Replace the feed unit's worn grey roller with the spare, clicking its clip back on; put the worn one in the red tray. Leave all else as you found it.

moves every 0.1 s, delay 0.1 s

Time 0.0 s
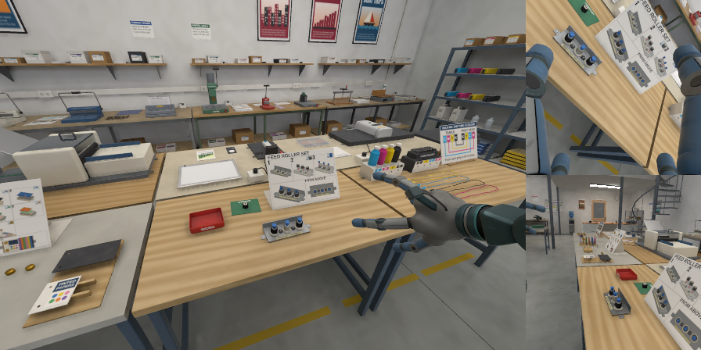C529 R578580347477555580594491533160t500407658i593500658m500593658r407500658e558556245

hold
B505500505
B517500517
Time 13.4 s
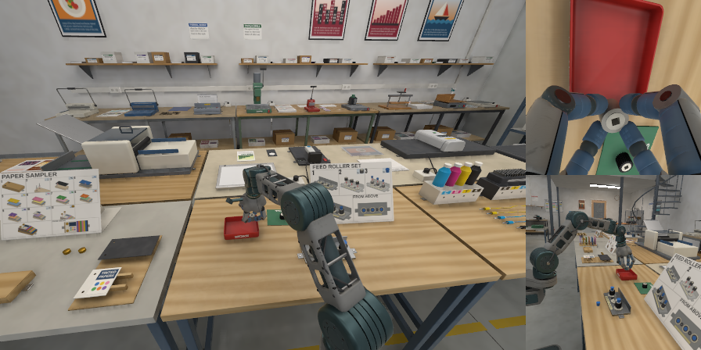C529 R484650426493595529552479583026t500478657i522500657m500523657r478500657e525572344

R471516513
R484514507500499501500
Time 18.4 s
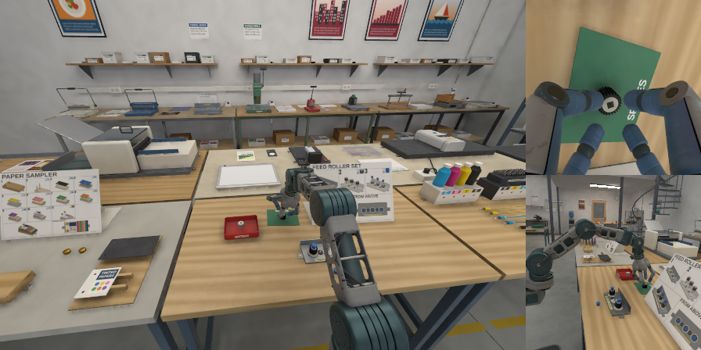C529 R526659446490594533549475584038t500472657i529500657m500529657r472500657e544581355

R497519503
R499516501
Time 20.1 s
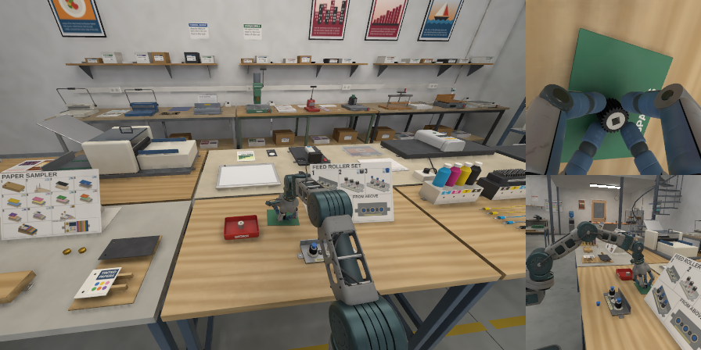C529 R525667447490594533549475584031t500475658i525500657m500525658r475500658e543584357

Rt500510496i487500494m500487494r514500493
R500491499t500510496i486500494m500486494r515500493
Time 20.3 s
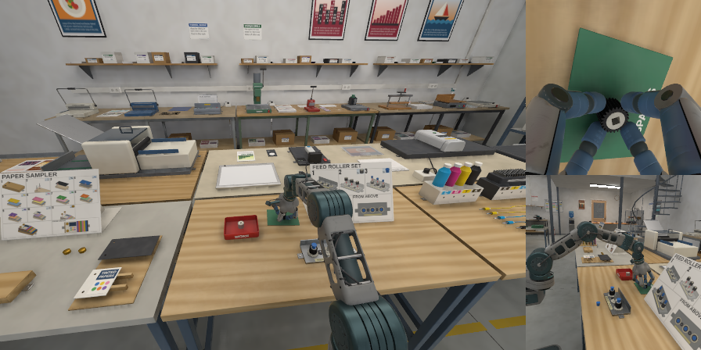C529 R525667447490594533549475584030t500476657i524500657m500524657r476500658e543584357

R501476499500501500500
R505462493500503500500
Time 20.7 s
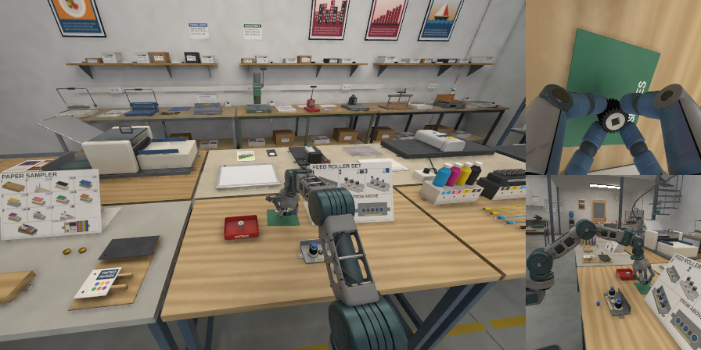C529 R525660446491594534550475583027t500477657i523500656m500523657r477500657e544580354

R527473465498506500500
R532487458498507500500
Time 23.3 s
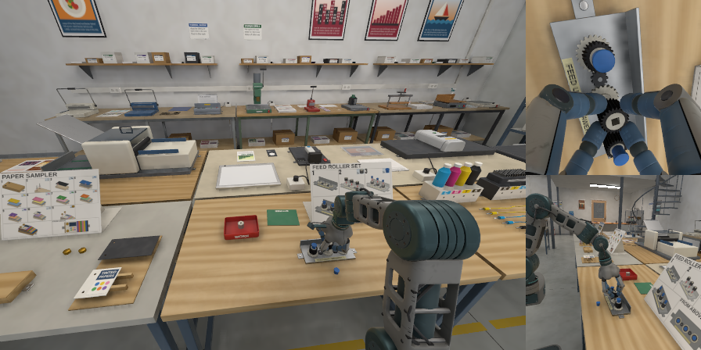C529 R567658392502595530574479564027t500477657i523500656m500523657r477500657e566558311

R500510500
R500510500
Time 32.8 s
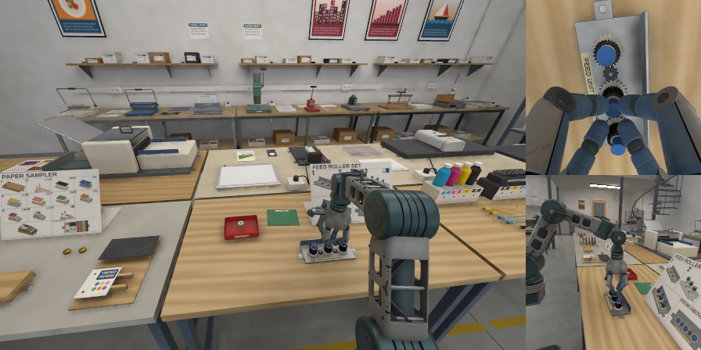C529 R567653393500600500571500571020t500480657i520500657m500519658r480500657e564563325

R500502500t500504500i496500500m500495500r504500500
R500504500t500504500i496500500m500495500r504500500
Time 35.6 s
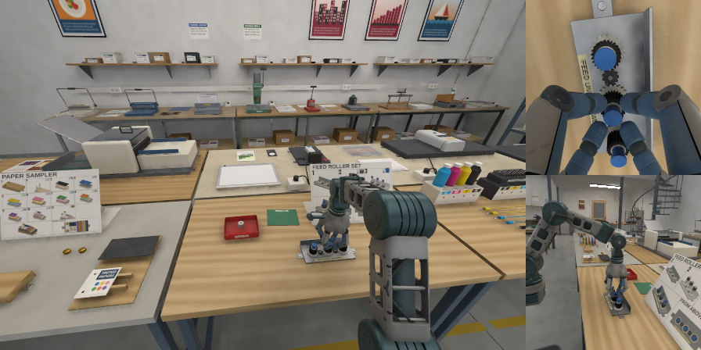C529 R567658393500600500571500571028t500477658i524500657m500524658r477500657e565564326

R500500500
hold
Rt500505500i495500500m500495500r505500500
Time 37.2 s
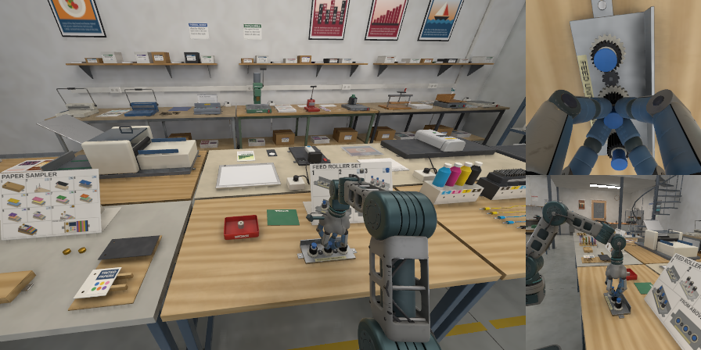C529 R567658393500600500571500571013t500484657i516500657m500516657r484500657e565564326

R500498500t500505498i493500497m500493497r507500497
Rt500500501i501500500m500500501r500500499
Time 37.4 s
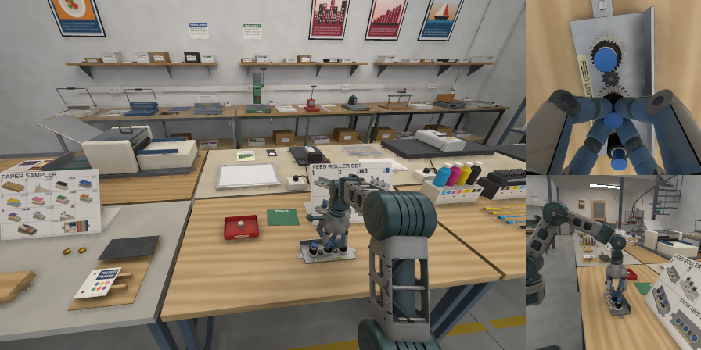C529 R567658393500600500571500571013t500484657i516500657m500516657r484500657e564564326

Rt500498500i502500500m500502500r498500500
R500499500t500496500i504500500m500504500r496500500
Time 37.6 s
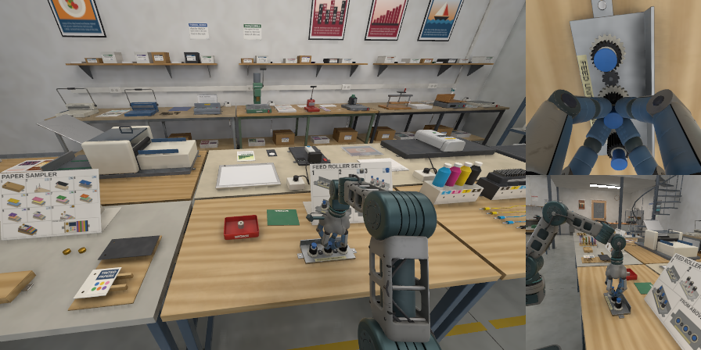C529 R567658393500600500571500571014t500483658i517500657m500516658r483500657e565564326

Rt500490499i510500500m500511499r490500500
Rt500477499i522500500m500523499r476500500
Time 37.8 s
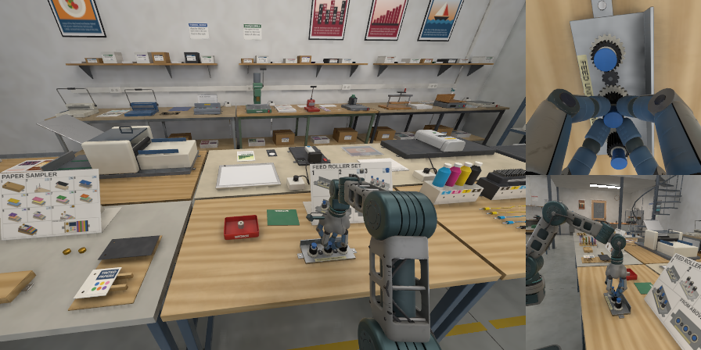C529 R567658393500600500571500571018t500481658i519500657m500518658r481500657e565564326

Rt500472500i529500500m500529500r471500500
R500498500
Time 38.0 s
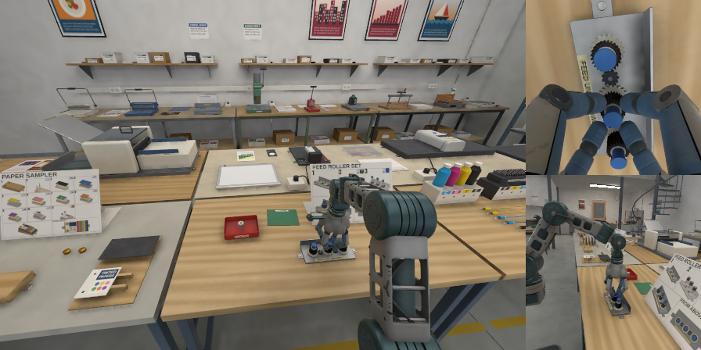C529 R567658393500600500571500571036t500472657i527500658m500527658r473500657e565564326

R500486500r488500500
R500471499502500500500i505500500
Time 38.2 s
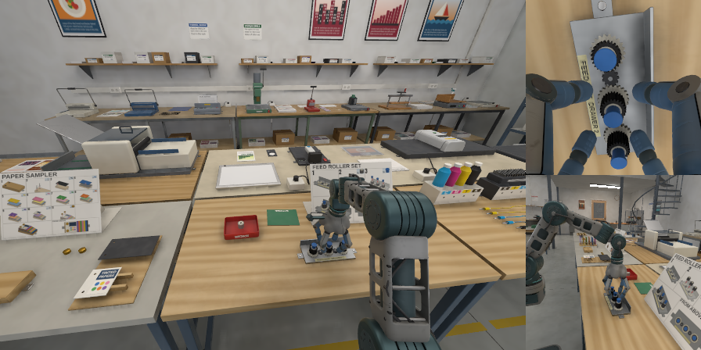C529 R567657393500600500571500571072t500454657i545500658m500545658r455500657e565564326

R500460495508500500500
R500456489514500500500
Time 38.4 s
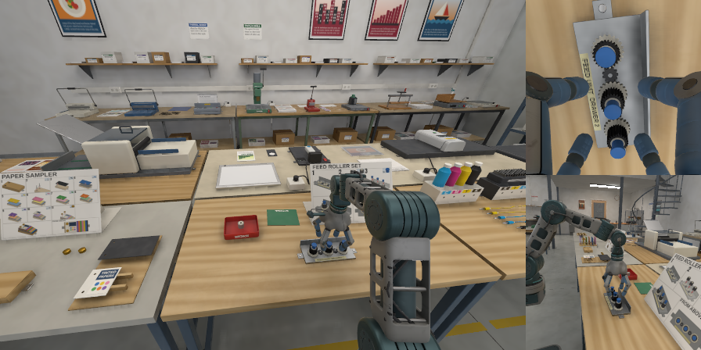C529 R567652393500600501571499571079t500451657i549500658m500549658r451500657e564562324

R500459480517500500500
R500465475517500500500
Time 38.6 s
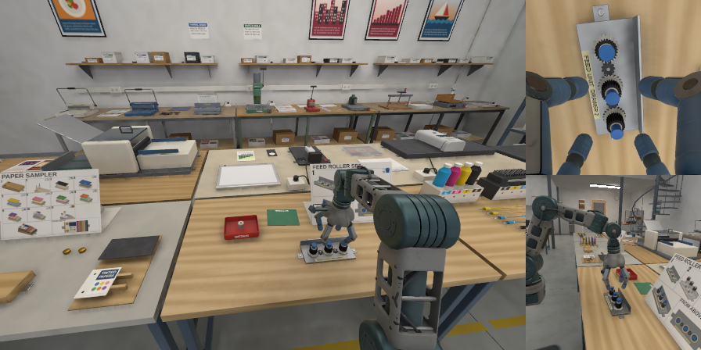C529 R567642391500599511571492570079t500451657i549500658m500549658r451500657e565558314

R500473474513500500500
R500480477509500500500
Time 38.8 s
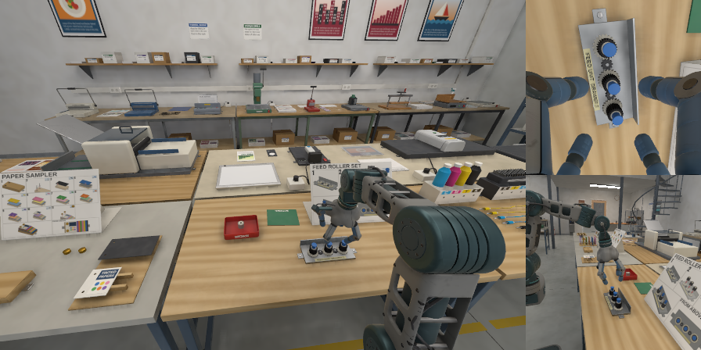C529 R567635386500597524571483569079t500451657i550500658m500550658r451500658e566555300

R500490487505500501500
hold
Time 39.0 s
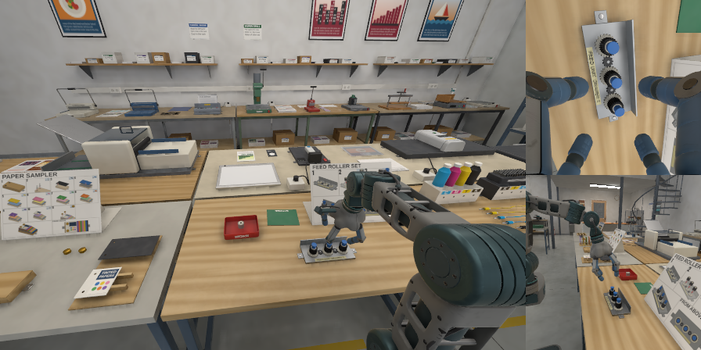C529 R567631383501595530571478567079t500451657i550500658m500550658r451500658e566554290

hold
R500500501
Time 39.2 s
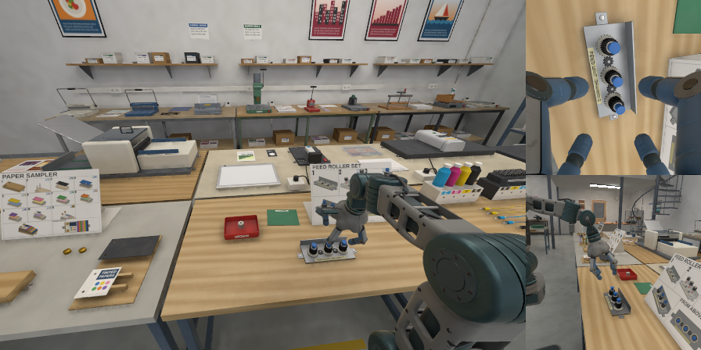C529 R567629380500594533571476567079t500451657i550500658m500550658r451500658e567554288

hold
hold
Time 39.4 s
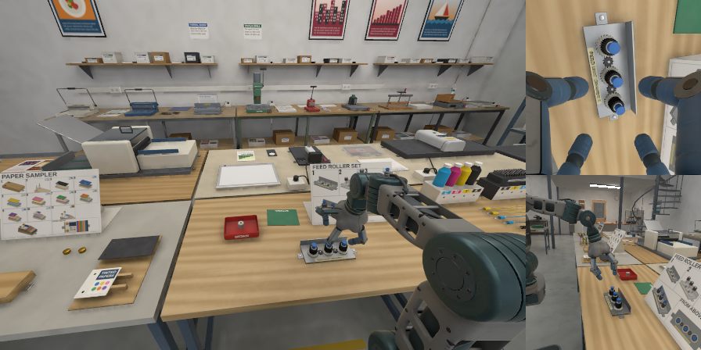C529 R567629380500594533571477567079t500451657i550500658m500550658r451500658e567554288

R500500500
hold
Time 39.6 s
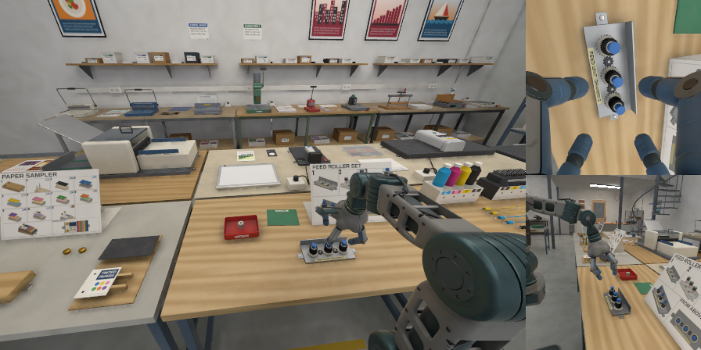C529 R567629380500594533571477567079t500451657i550500658m500550658r451500658e567554288

hold
hold
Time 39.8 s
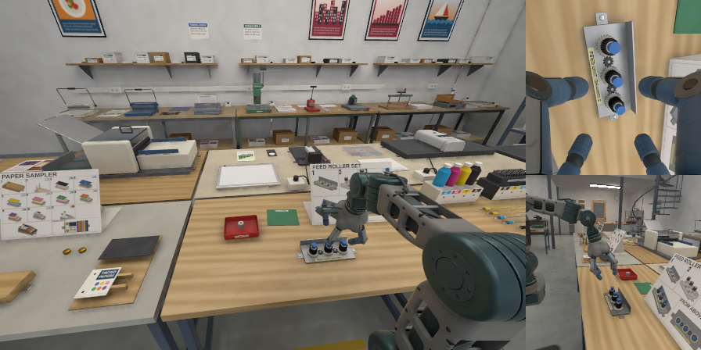C529 R567629380500594533571477567079t500451657i550500658m500550658r451500658e567554288

hold
hold
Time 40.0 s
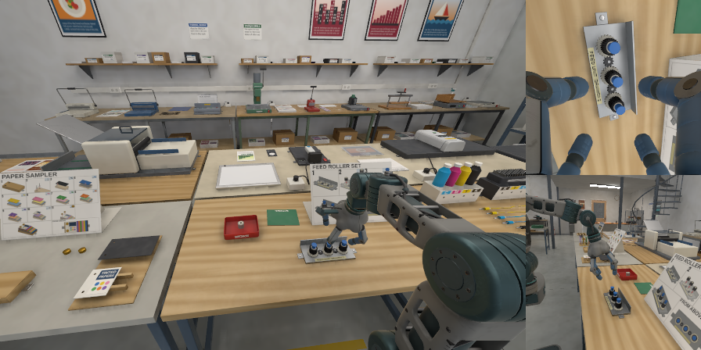C529 R567629380500594533571477567079t500451657i550500658m500550658r451500658e567554288

hold
hold
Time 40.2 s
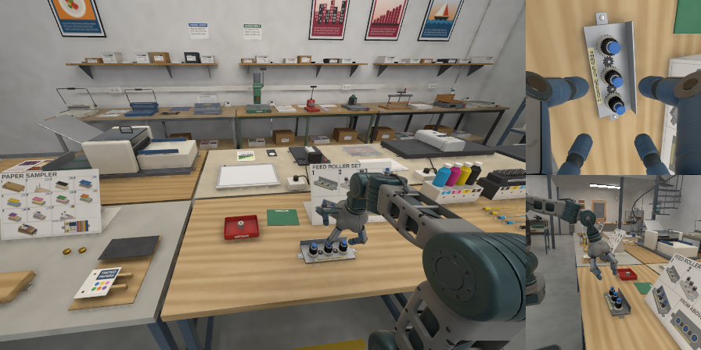C529 R567629380500594533571477567079t500451657i550500658m500550658r451500658e567554288

done
